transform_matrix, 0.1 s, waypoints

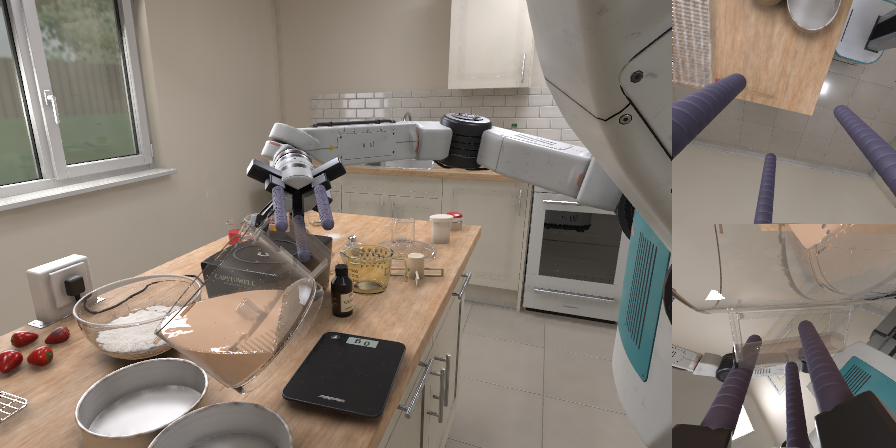R 529 112 1215, -52 78 -35, 22 -28 -94, 52. L 622 557 1336, 4 -15 -99, -89 -45 4, 116. Camera 253 599 1388, 41 -87 -27, -91 -42 -2
right matrix: 0.824 0.220 -0.522 0.529 0.566 -0.278 0.776 0.112 0.026 -0.935 -0.353 1.215; gripper: 0.052
left matrix: 0.447 -0.894 0.036 0.622 -0.881 -0.447 -0.154 0.557 0.154 0.037 -0.987 1.336; gripper: 0.116

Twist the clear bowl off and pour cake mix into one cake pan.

right matrix: 0.830 0.197 -0.521 0.539 0.557 -0.291 0.778 0.115 0.002 -0.936 -0.352 1.225; gripper: 0.047
left matrix: 0.458 -0.888 0.034 0.621 -0.876 -0.457 -0.151 0.557 0.150 0.039 -0.988 1.336
